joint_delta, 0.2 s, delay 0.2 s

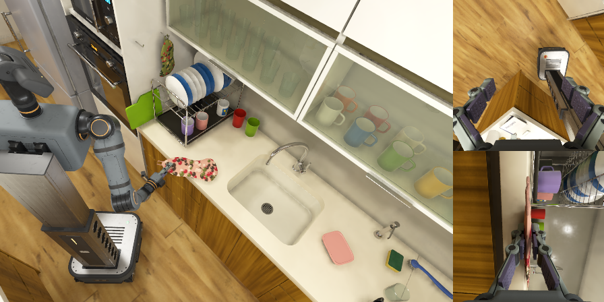R joints -48 15 84 -127 -56 -110, 240 -430 907, 85 -52 -5, 4 -2 100, 9. L joints -4 133 120 127 -67 23, 402 338 1272, 0 0 -100, 0 -100 0, 106. Torso joints 887. Camera -605 -552 2213, 60 -13 -79, -2 -99 15

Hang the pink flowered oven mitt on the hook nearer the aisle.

R448531591560512451491 L500500500500500500500
